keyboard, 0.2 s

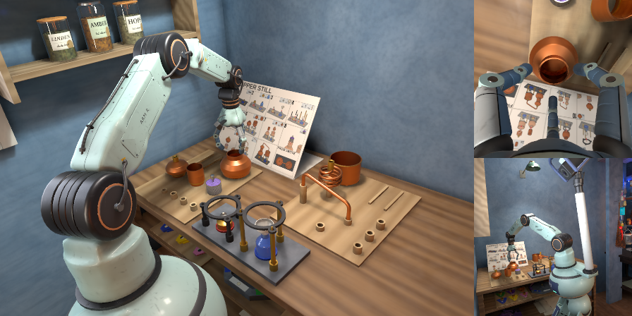R -54 567 1099, 0 100 0, -51 0 86, 74, tips 0 -45 147, 39 22 146, -39 22 147. Base. Camera 1472, -4 49 87, 100 8 0

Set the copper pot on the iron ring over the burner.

> a1 f4
